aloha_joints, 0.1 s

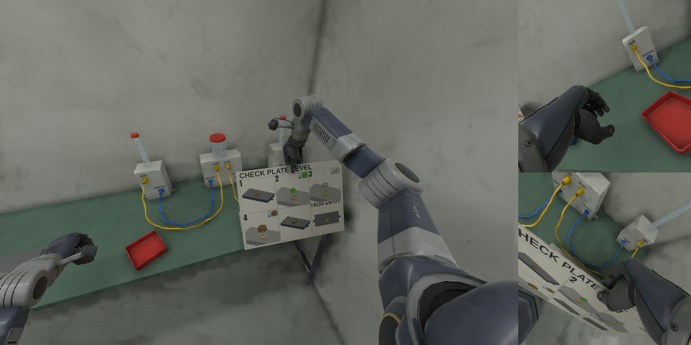R joints 34 89 -66 46 70 -94 11, 618 -312 250, -42 2 -91, 90 -4 -43, 0, tips 15 39 124, 19 50 124, 6 50 125, -13 50 122, -28 50 110. L joints 78 43 -75 97 25 -51 27, 564 387 122, 34 0 -94, -90 -28 -33, 26, tips 15 -26 125, 21 -67 125, 4 -67 125, -13 -68 121, -27 -69 109. Torso joints 589. Base. Camera 117 -26 664, 76 -24 -61, -30 -95 0
[1.369, 0.743, -1.307, 1.694, 0.429, -0.898, 0.477, 0.27, 0.015, -0.026, 0.125, 0.021, -0.067, 0.125, 0.004, -0.067, 0.125, -0.013, -0.068, 0.121, -0.027, -0.069, 0.109, 0.587, 1.555, -1.149, 0.794, 1.218, -1.649, 0.192, 0.00, 0.015, 0.039, 0.124, 0.019, 0.050, 0.124, 0.006, 0.050, 0.125, -0.013, 0.050, 0.122, -0.028, 0.050, 0.110, 0.589, 0.000, 0.000, 0.000]

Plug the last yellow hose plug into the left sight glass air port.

[1.369, 0.743, -1.307, 1.694, 0.430, -0.898, 0.477, 0.27, 0.015, -0.026, 0.124, 0.021, -0.068, 0.125, 0.004, -0.067, 0.125, -0.013, -0.068, 0.121, -0.027, -0.070, 0.109, 0.588, 1.555, -1.150, 0.799, 1.216, -1.650, 0.199, 0.00, 0.021, 0.076, 0.103, 0.020, 0.034, 0.115, 0.005, 0.038, 0.119, -0.012, 0.042, 0.119, -0.027, 0.048, 0.109, 0.589, 0.000, 0.000, 0.000]
